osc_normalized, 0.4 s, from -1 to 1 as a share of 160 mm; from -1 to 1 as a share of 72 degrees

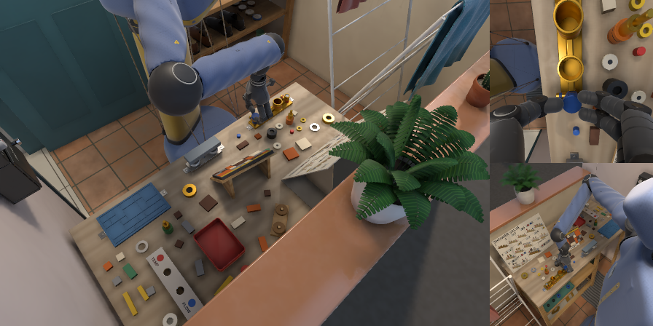R 457 -284 54, -1 0 -100, 84 -55 -1, 22, tips 0 -24 159, 15 19 160, -15 23 161. Base. Camera 722 -1112 1009, -19 51 -84, 93 36 1

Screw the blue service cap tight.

[0.004, 0.000, -0.003, -0.006, -0.002, -0.551, 0.91, 0.000, 0.044, -0.020, 0.000, -0.024, -0.017, 0.000, -0.041, -0.017, 0.000, 0.000, 0.000]
